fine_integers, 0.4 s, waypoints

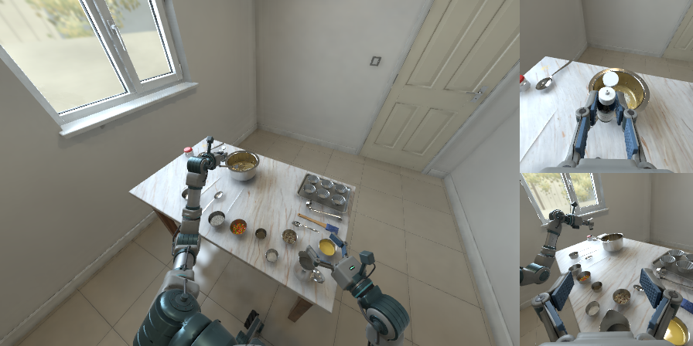R 432 39 210, 44 89 -7, 88 -45 -16, 96. L 598 620 201, 86 29 -41, 31 -95 -1, 25. Base. Head 34 43. Camera 113 53 748, 60 41 -69, 56 -83 0
43163,3851,20957,-16448,-8474,-13848,9600,59768,62004,20094,-24702,-3946,-15901,2523,0,0,0,5989,7497

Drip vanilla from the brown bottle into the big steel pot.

43099,3787,20989,-16428,-8472,-13868,9600,59677,61935,20188,-24738,-3882,-15925,1933,1143,1129,-475,5913,7494
